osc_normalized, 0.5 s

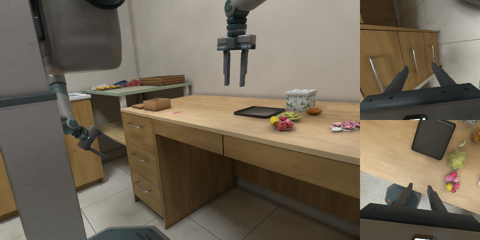R 527 -180 893, 1 8 -100, 17 -98 -8, 50. L 265 492 548, 71 -3 -71, -71 3 -71, 80. Base. Camera -164 -670 962, 62 75 -23, 75 -65 -9

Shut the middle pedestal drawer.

done
